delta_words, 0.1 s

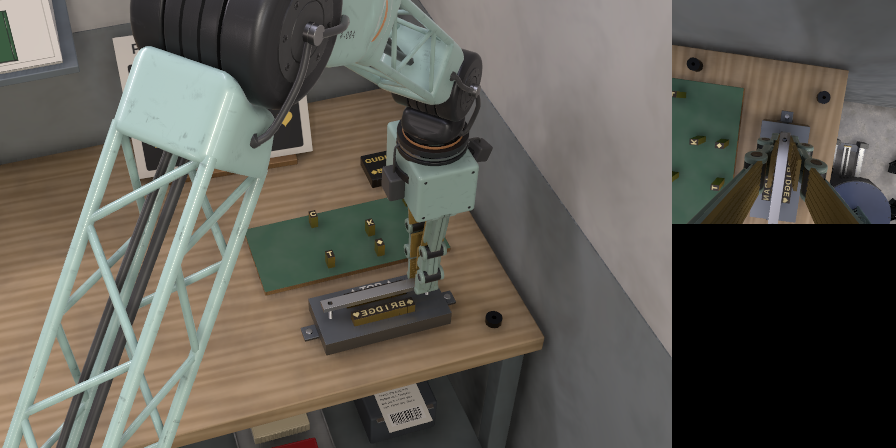R 110 1003 917, 0 100 0, 30 0 -95, 16. Base. Camera 1077, -1 70 71, 100 1 0

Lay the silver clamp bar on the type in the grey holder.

R down 5 tipaway 0 close 16 B500500500
